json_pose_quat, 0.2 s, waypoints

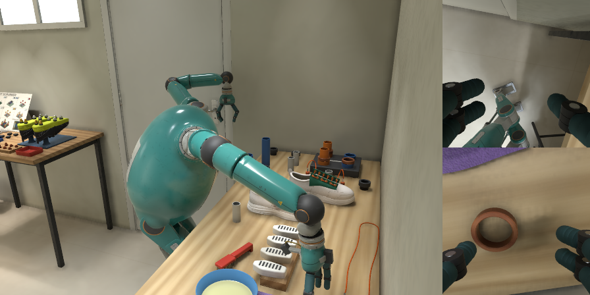R 327 -782 68, 12 -7 -99, 59 81 2, 73, tips 0 -46 146, 12 44 147, -12 44 147. L 260 478 205, 0 1 -100, 92 -38 0, 57, tips 0 37 145, 12 -37 146, -12 -36 146. Base. Camera 31 -1472 710, 9 94 -32, 99 -11 -3
{"right": {"position": [0.327, -0.782, 0.068], "rotation": [0.069, 0.311, 0.948, -0.012], "gripper": 0.073, "thumb": [0.000, -0.046, 0.146], "index": [0.012, 0.044, 0.147], "middle": [-0.012, 0.044, 0.147]}, "left": {"position": [0.260, 0.478, 0.205], "rotation": [0.004, -0.831, -0.556, -0.002], "gripper": 0.057, "thumb": [0.000, 0.037, 0.145], "index": [0.012, -0.037, 0.146], "middle": [-0.012, -0.036, 0.146]}, "base": [0.000, 0.000, 0.000]}

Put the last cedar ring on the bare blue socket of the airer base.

{"right": {"position": [0.330, -0.807, 0.056], "rotation": [0.075, 0.323, 0.943, -0.021], "thumb": [0.000, -0.046, 0.145], "index": [0.012, 0.044, 0.146], "middle": [-0.012, 0.044, 0.146]}, "left": {"gripper": 0.058, "thumb": [0.000, 0.038, 0.145], "middle": [-0.012, -0.037, 0.147]}}
